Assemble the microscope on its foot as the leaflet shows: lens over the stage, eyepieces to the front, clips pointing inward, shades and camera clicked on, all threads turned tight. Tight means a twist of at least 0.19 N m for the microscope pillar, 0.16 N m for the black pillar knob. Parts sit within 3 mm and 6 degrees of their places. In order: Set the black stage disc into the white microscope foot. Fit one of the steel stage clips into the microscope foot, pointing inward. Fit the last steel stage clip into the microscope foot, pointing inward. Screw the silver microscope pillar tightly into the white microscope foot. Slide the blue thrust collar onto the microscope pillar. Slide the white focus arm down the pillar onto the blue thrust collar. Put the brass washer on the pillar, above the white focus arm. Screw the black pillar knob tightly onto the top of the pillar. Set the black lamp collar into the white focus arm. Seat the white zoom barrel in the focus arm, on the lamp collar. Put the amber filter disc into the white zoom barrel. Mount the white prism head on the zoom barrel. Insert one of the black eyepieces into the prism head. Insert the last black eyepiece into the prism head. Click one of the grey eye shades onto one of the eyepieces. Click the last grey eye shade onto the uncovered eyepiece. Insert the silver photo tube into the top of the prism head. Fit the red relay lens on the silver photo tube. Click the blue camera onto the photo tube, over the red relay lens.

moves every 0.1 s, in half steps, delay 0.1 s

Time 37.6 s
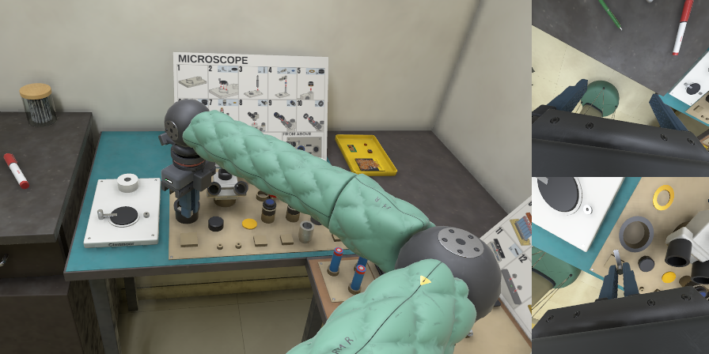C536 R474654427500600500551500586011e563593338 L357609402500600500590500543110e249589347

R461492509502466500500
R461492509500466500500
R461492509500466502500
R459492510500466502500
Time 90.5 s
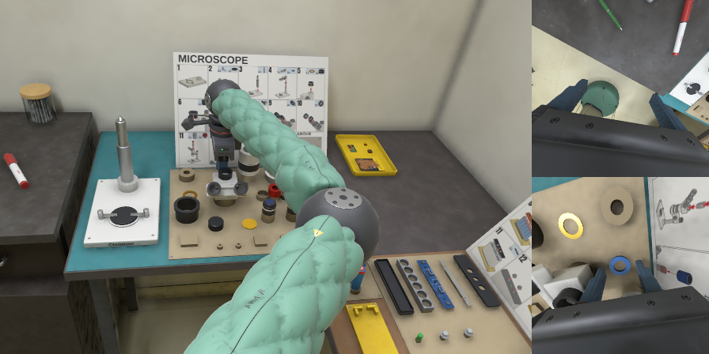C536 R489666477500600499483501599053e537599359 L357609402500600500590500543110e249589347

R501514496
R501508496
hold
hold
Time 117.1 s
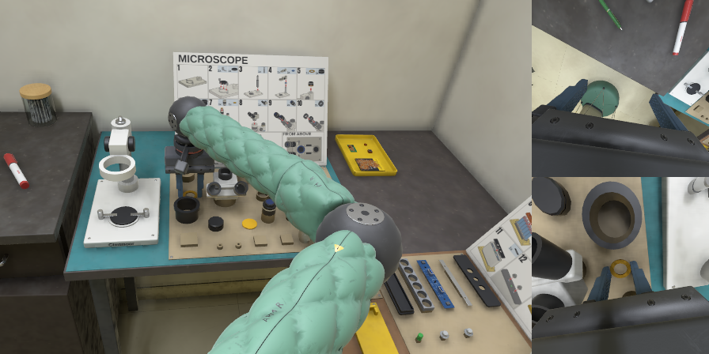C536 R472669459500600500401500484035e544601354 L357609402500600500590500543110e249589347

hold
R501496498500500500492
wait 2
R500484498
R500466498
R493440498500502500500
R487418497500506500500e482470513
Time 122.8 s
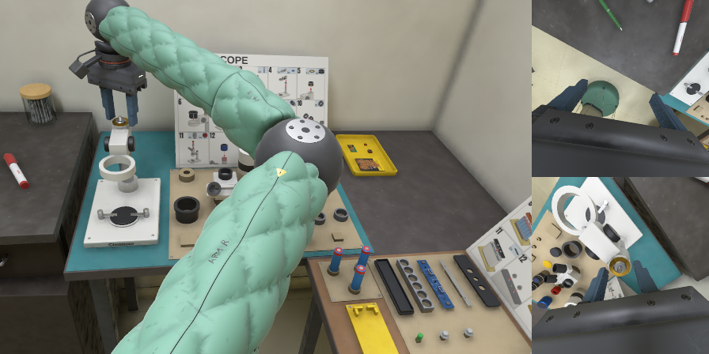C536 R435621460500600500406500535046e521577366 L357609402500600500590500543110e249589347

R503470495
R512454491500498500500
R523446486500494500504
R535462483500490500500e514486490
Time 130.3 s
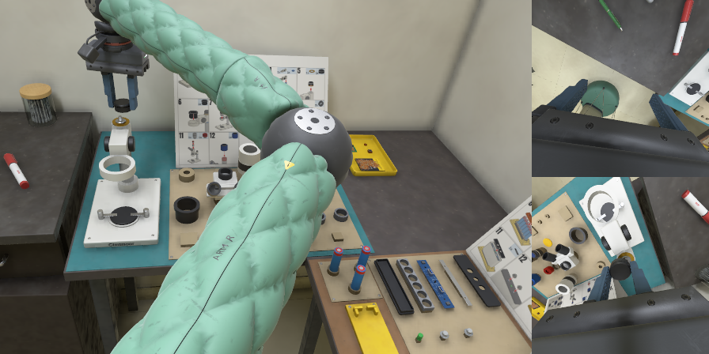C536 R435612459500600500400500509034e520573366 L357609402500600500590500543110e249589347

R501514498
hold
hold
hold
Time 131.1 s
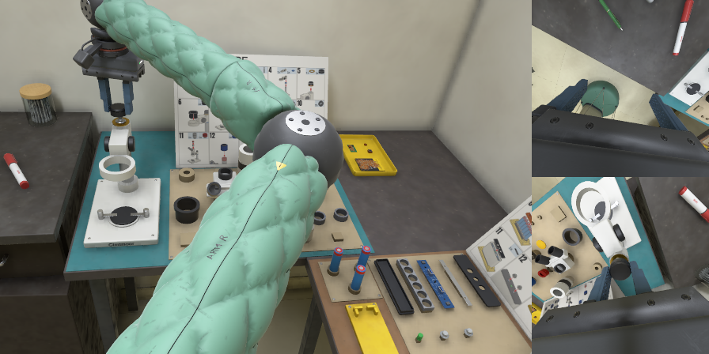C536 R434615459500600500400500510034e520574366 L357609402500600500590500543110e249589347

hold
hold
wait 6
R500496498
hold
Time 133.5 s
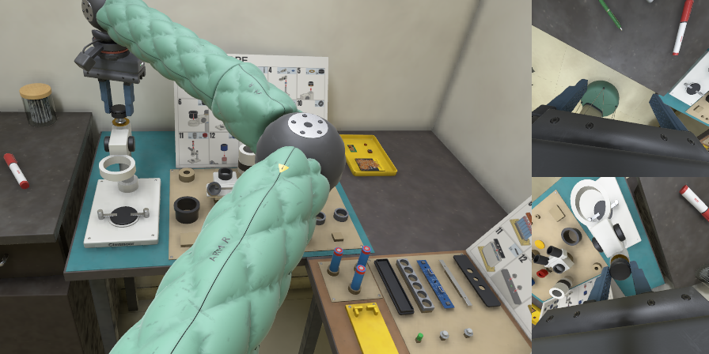C536 R435616459499600501400499510034e521575366 L357609402500600500590500543110e249589347

R501504498
R501504498
R501504498
hold
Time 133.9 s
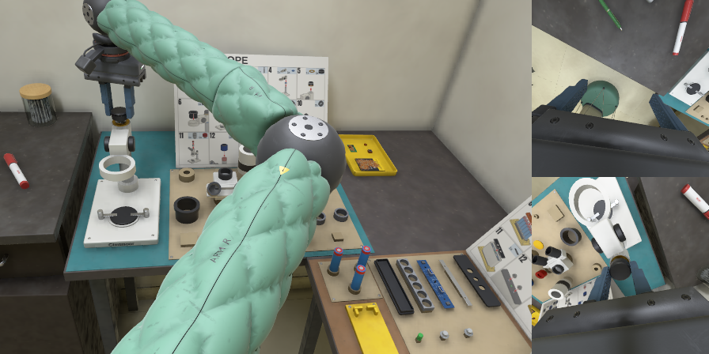C536 R435617459499600501400499510034e521576366 L357609402500600500590500543110e249589347

hold
R503498497500544500500
R503498497500588500500e483502508
R503498497500604500500
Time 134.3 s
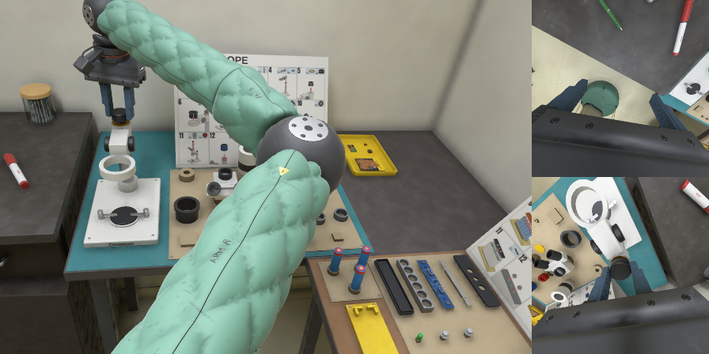C536 R435618459499600501403499523034e521576366 L357609402500600500590500543110e249589347

R503498497500604500500e485498506
R503498497500606500500
R503498495500608500500
R503498495500608500500e487502505
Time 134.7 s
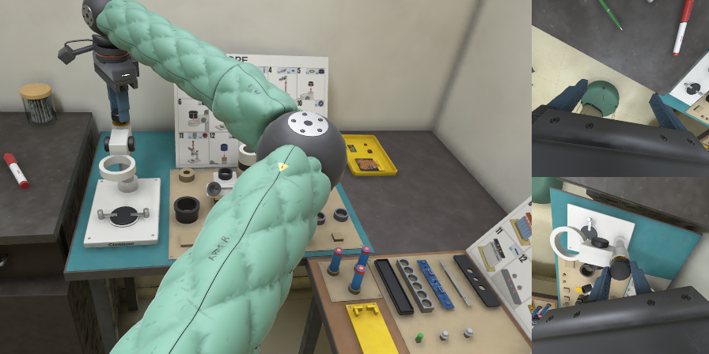C536 R435618459500600501448499585034e521574366 L357609401500600500590500543110e249589347

R503498495500604500500
R503498495500602500500e485500506
R503498495500606500500
R501498494500608500500e485500506
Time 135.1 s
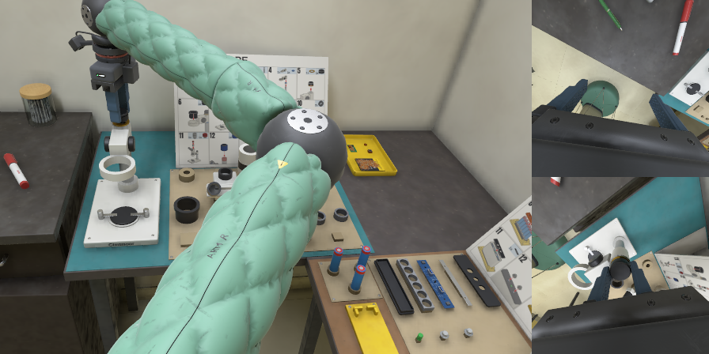C536 R435618459501600501536499593034e521572366 L357609402500600500590500543110e249589347

R501498494500604500500
R501498494500602500500e485500506
R501498494500604502500
R501498494500604500500e482500509
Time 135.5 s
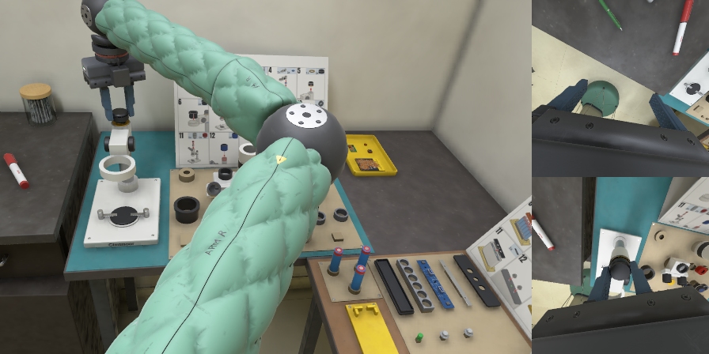C536 R435618459501600500592499540034e521570365 L357609402500600500590500543110e249589347

R501498496500606500500
R499498496500606500500e483502506
R499498496500604500500
R499498496500606500500e483498506
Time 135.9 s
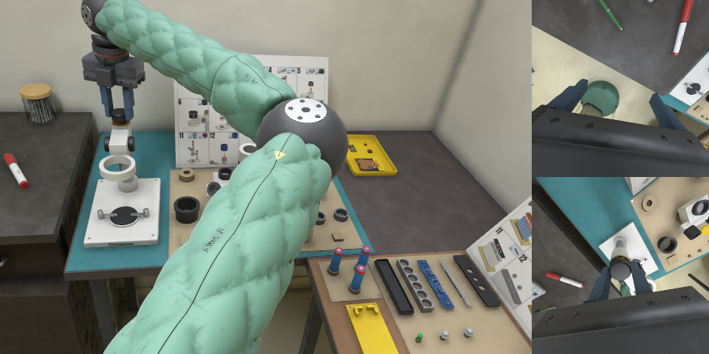C536 R435618459501600500596499471034e521569365 L357609402500600500590500543110e249589347

R499498496500604500500
R499496496500604502500
R500496498500604502500e485500506
R500496498500604500500
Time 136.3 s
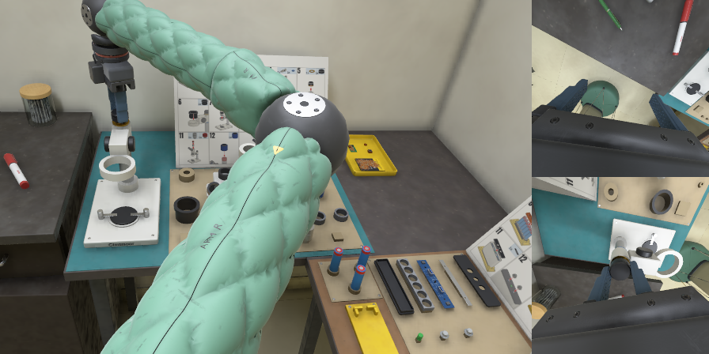C536 R435618459500600500545500411034e520567365 L357609402500600500590500543110e249589347

R500496498500596500500e483498506
R500496498500562502500
hold
R501496498500504500500
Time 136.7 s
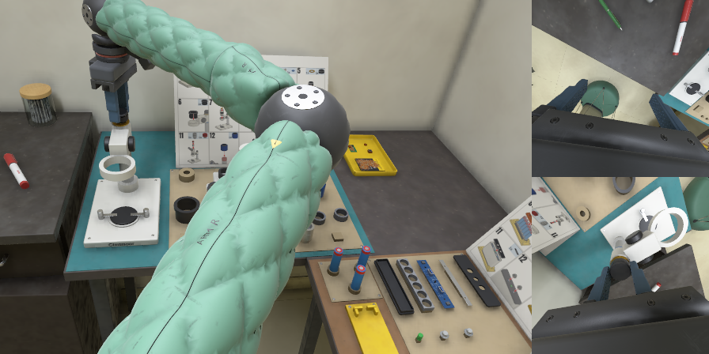C536 R435618459500600499480499402034e520564365 L357609402500600500590500543110e249589347

hold
hold
R500496498500500500510
hold
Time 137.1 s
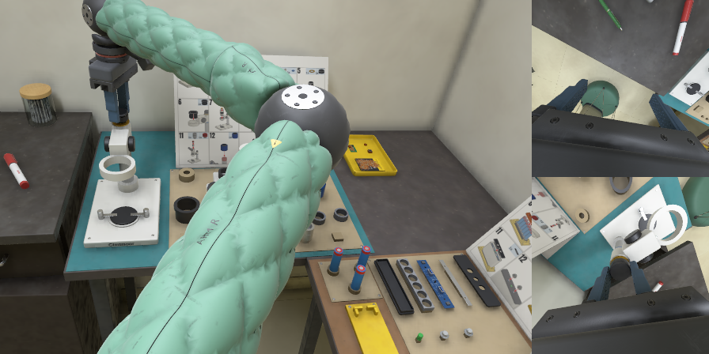C536 R434618459500600499479499402034e520564365 L357609402500600500590500543110e249589347

hold
R503498497
R503498497500492502500
R503498497500454502500
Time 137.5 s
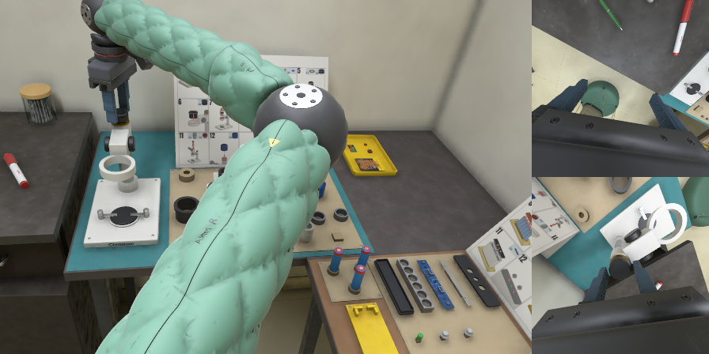C536 R434618459500600499480499402044e520565365 L357609402500600500590500543110e249589347

R503498495502414500500e488520509
R501496496502398500500
R501494496500396500500e484518510
R501498496500396500500
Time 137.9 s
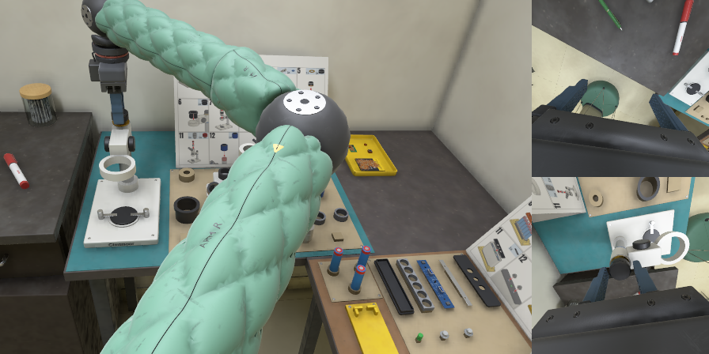C536 R434618459500600500541500409044e520567365 L357609402500600500590500543110e249589347

R501496498500394500500e484518510
R503498497500394500500
R503498495500394500500e486518510
R503498495500396498500
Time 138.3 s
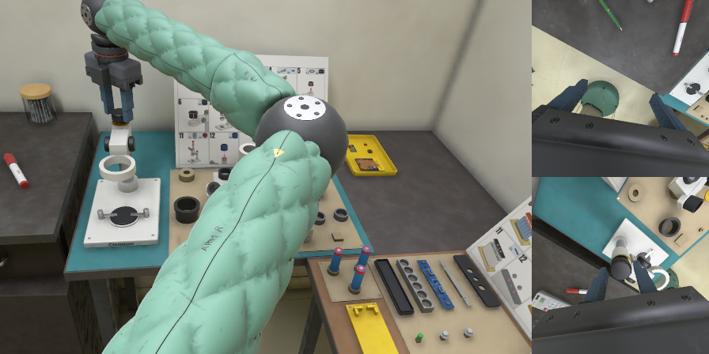C536 R434618459500600500595500467044e521569365 L357609402500600500590500543110e249589347

R503494497500396500500e484514510
R503498497500394500500
R504496499502394500500
R504498499500396500500e487516507
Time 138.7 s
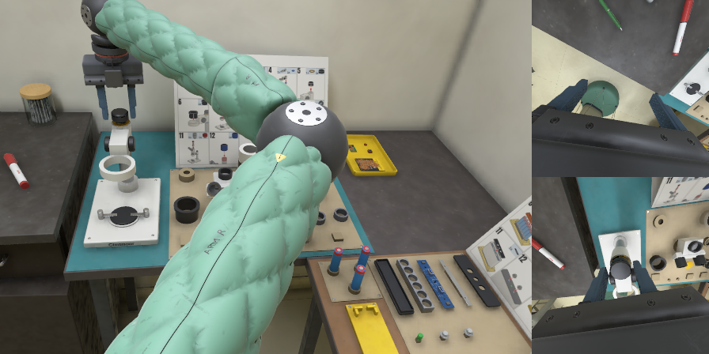C536 R435618459501600500589499545044e521571365 L357609402500600500590500543110e249589347

R503498497500394500500
R501496498500396500500e487516507
R501498498500396500500
R504498499500396500500e487516507
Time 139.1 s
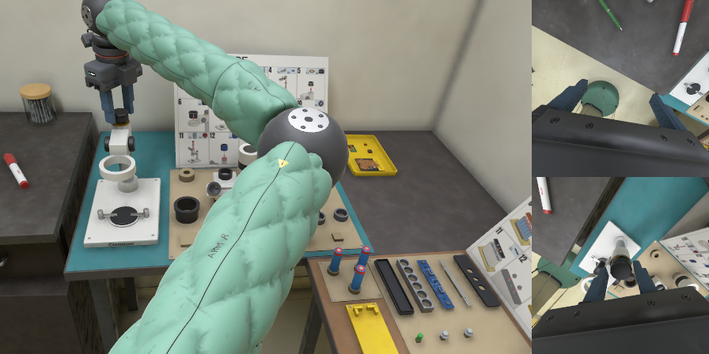C536 R435618459500600501530499595044e521573366 L357609402500600500590500543110e249589347

R504498499500392500500
R502494500502394500500e485510508
R500496498502394500500
R501496498500396500500
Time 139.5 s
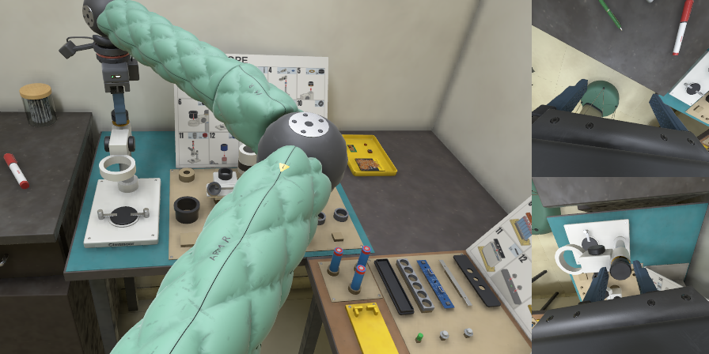C536 R435618459500600501451499587044e522574366 L357609402500600500590500543110e249589347

R501498498500394500500e485512508
R502498500500394500500
R500496500500396500500
R500498498500394500500e483514508
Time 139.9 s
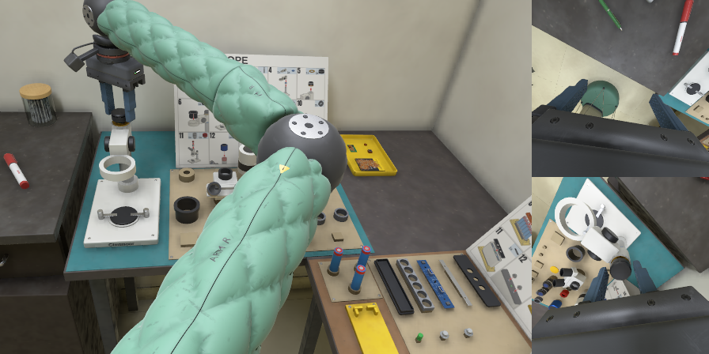C536 R435618459500600500403499525044e521576366 L357609402500600500590500543110e249589347

R501498498502402500500
R501496498502440500500
R501498498500480500500
R501496498
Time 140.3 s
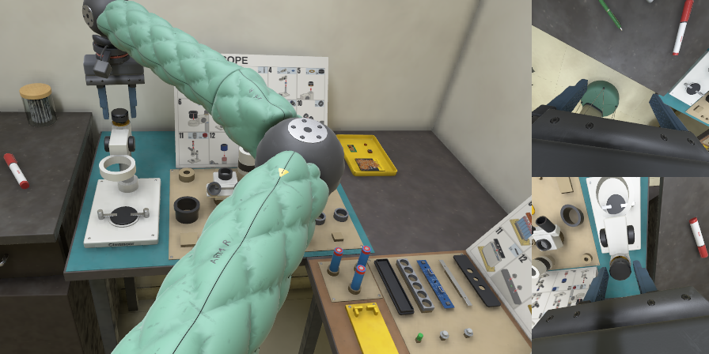C536 R435618460500600501405500469044e521577366 L357609402500600500590500543110e249589347

R501496498500500500485
hold
hold
hold
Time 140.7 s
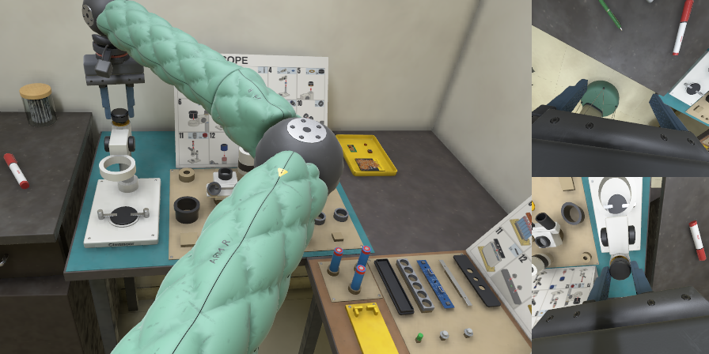C536 R435618460500600500405500468035e521576366 L357609402500600500590500543110e249589347

R501496498500508500500
R503498497500546502492e489502505
R503498497500584502500
R503498497500600500500
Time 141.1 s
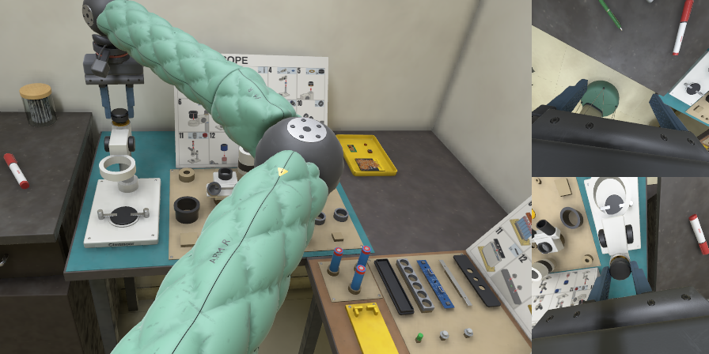C536 R435618460499600501400500492035e521576366 L357609402500600500590500543110e249589347

R503498495500604500500e487502505
R503498495500604502500
R503498495500604502500e489500505
R503498495500606500500
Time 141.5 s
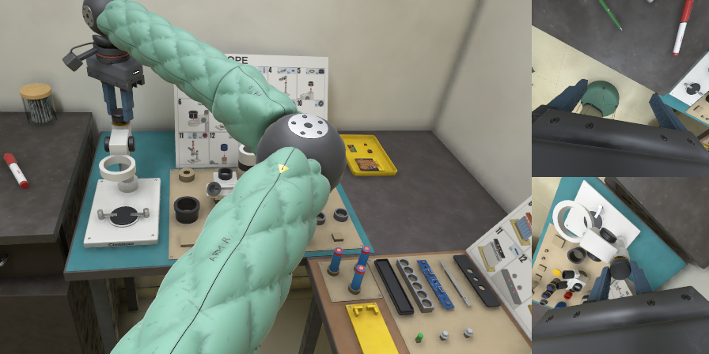C536 R435618459500600501425499566035e521574366 L357609402500600500590500543110e249589347

R503498495500604500500
R503498495500606502500e489504505
R501498494500604502500
R501498494500606500500
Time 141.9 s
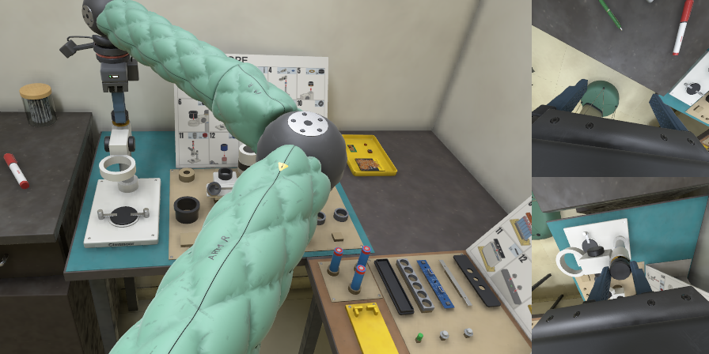C536 R435618459500600501485499599035e521573366 L357609402500600500590500543110e249589347

R501498494500606500500e485498506
R501498494500604500500
R501498494500604500500
R501498496500604500500e485502506
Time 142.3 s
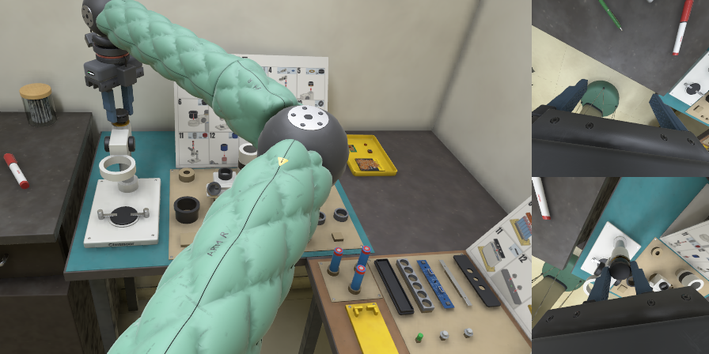C536 R435618459501600500569499572035e521572365 L357609402500600500590500543110e249589347

R501498496500604500500
R499498496500606500500e480498509
R499498496500604500500
R499498496500606500500
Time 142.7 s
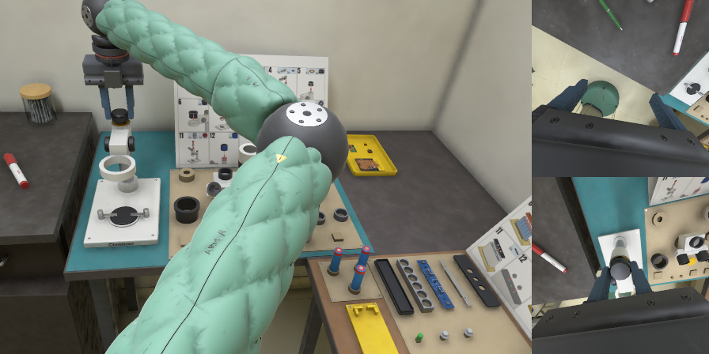C536 R435618459501600500599499510035e521570365 L357609402500600500590500543110e249589347

R499498496500606500500e482502509
R499498496500604500500
R500498498500606500500e483498506
R501498498500604500500
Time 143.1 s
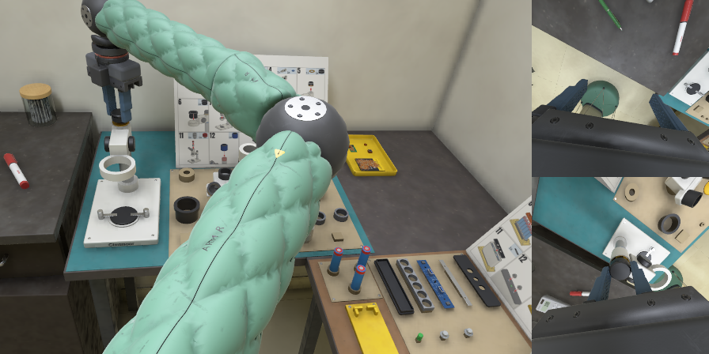C536 R434618459500600500569500428035e520567365 L357609402500600500590500543110e249589347

R501498498500606500500e485502506
R501498498500606500500
R501498498500600500500e483498506
R501498498500562500500
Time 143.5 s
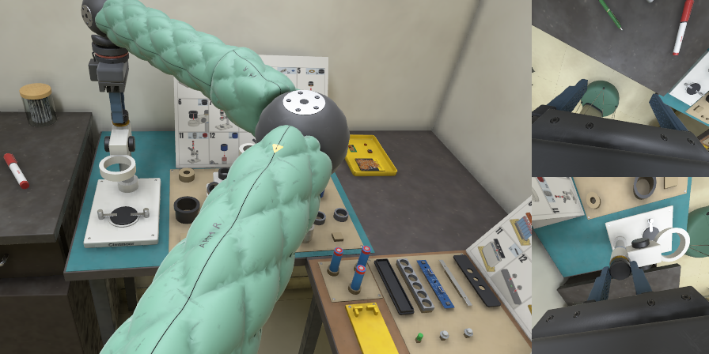C536 R434618459500600500497500400035e520565365 L357609402500600500590500543110e249589347

hold
hold
hold
R501498498500500500510
R501498498500500500509
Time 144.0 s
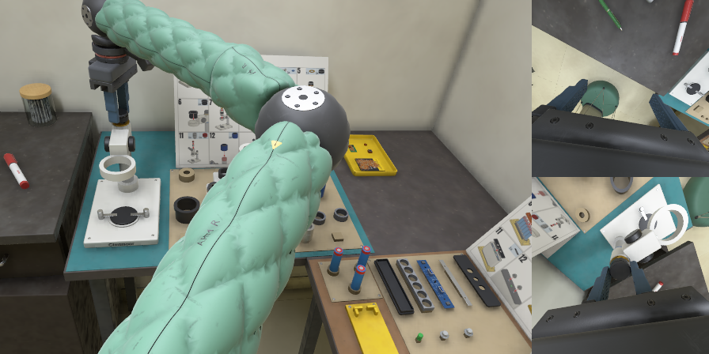C536 R434618459500600500479500402035e520565365 L357609402500600500590500543110e249589347

hold
hold
R501496498500476500500
R501496496500434500500e486518510
